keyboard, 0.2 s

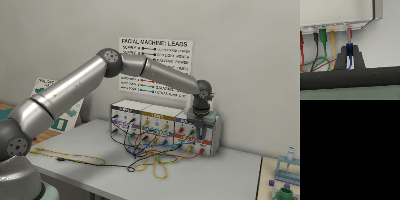R 236 399 990, 14 95 27, 89 0 -45, 12. Base. Camera 509, 1 25 97, 100 -4 0

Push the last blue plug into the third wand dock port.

> d4 w7 x12
